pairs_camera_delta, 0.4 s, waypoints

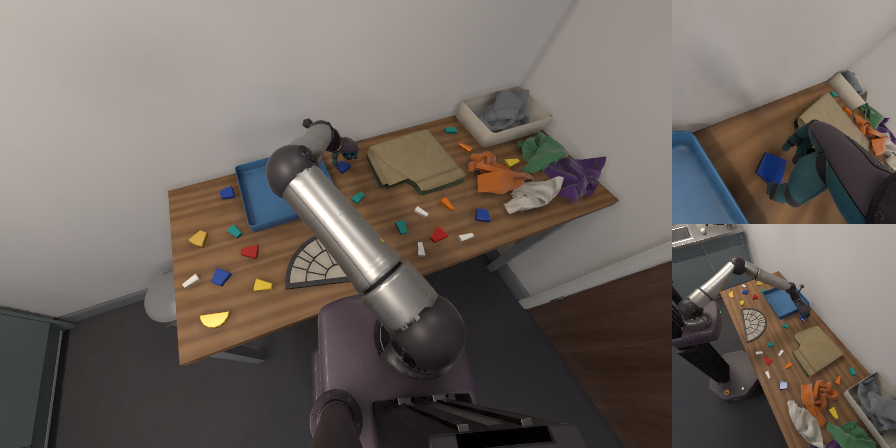R 27 -244 1015, 0 49 87, 72 -60 34, 34, tips 15 13 125, 15 80 126, 6 43 75, -10 40 66, -22 39 59. Base. Camera 803, 0 -49 -87

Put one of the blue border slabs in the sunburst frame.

position x=+1 y=+12 z=+19 grip=-6 thumb thumb_x=+0 thumb_y=+6 thumb_z=+0 index index_x=+1 index_y=-6 index_z=+0 middle middle_x=+0 middle_y=+0 middle_z=-1 ring ring_x=+0 ring_y=+0 ring_z=+0 little little_x=+0 little_y=+0 little_z=+0
